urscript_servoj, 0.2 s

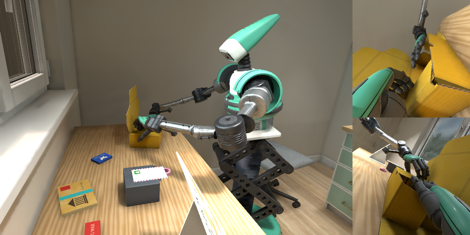R joints 55 44 -60 75 140 -56 -83, 534 -93 10, -4 62 -78, 24 77 59, 28, tips 56 104 75, 26 141 100, 4 153 102, -17 145 98, -40 121 86. L joints 71 57 -77 102 116 -18 -79, 577 85 71, 55 -31 -77, -8 90 -42, 62, tips 13 -6 124, 21 -83 126, 4 -83 125, -12 -84 121, -28 -85 109. Torso joints 195. Base. Camera 413 1108 495, -2 -95 -31, -100 0 5
servoj([0.9666, 0.7763, -1.0438, 1.3056, 2.4509, -0.9844, -1.4542]) # right
rq_move(180) # right
set_thumb([0.056, 0.104, 0.075]) # right
set_index([0.026, 0.141, 0.100]) # right
set_middle([0.004, 0.153, 0.102]) # right
set_ring([-0.017, 0.145, 0.098]) # right
set_little([-0.040, 0.121, 0.086]) # right
servoj([1.2323, 0.9915, -1.3414, 1.7763, 2.0292, -0.3220, -1.3728]) # left
rq_move(90) # left
set_thumb([0.013, -0.006, 0.124]) # left
set_index([0.021, -0.083, 0.126]) # left
set_middle([0.004, -0.083, 0.125]) # left
set_ring([-0.012, -0.084, 0.121]) # left
set_little([-0.028, -0.085, 0.109]) # left
set_torso([0.195])
set_base([0.000, 0.000, 0.0000])

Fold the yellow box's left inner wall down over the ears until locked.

servoj([0.9647, 0.7527, -1.0574, 1.2610, 2.4536, -1.0061, -1.4427]) # right
rq_move(179) # right
set_thumb([0.056, 0.103, 0.075]) # right
set_index([0.027, 0.143, 0.097]) # right
set_middle([0.004, 0.153, 0.101]) # right
set_ring([-0.018, 0.145, 0.097]) # right
set_little([-0.041, 0.118, 0.090]) # right
servoj([1.3659, 0.9812, -1.5067, 1.8046, 1.8152, -0.2379, -1.1534]) # left
rq_move(130) # left
set_thumb([0.015, -0.017, 0.124]) # left
set_index([0.021, -0.079, 0.126]) # left
set_middle([0.004, -0.081, 0.125]) # left
set_ring([-0.012, -0.078, 0.121]) # left
set_little([-0.028, -0.079, 0.109]) # left
set_torso([0.194])
set_base([0.000, 0.000, -0.0005])
